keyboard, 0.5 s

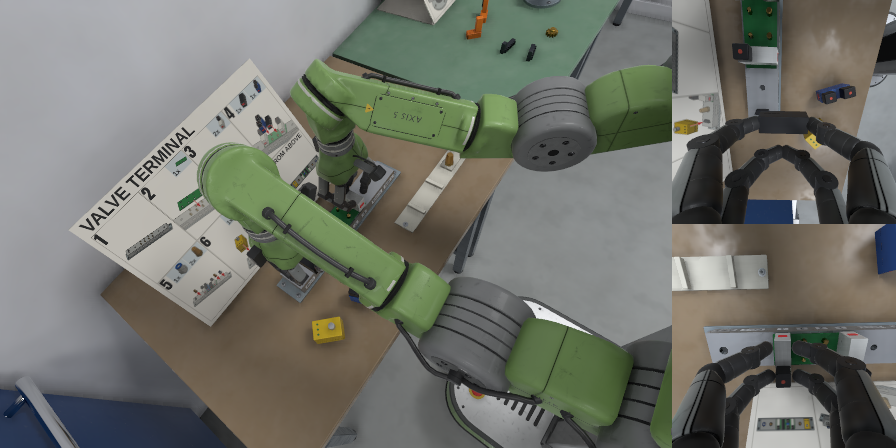R -87 619 411, -1 100 1, -61 0 -80, 20, tips 18 -19 145, 18 17 145, -18 17 145, -18 -19 146. L -170 574 243, 0 100 -1, 80 0 -60, 47, tips 19 30 146, 18 -33 146, -18 -6 146, -18 3 146. Base. Camera 699, -16 86 48, 98 18 0

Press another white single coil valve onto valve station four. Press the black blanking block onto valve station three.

R> d69 r42 w32 q43 z9 thumb 0 -2 1 index 0 3 1 middle 0 3 1 ring 0 -4 1 L> d17 w46 x15
